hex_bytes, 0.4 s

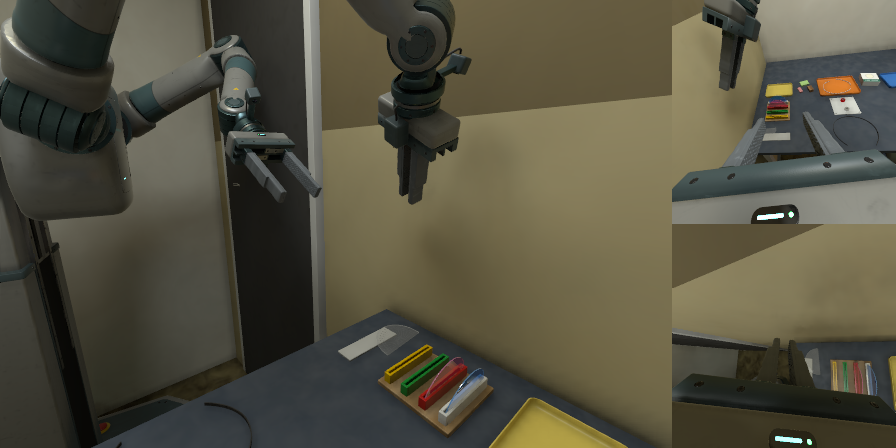R 134 74 553, 12 80 58, 47 47 -75, 16. L -71 71 563, 58 56 -59, -71 0 -70, 70. Camera 359, 0 23 97, 100 1 0

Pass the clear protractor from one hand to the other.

7578D3970800800800E0068C7FB90080080080074F
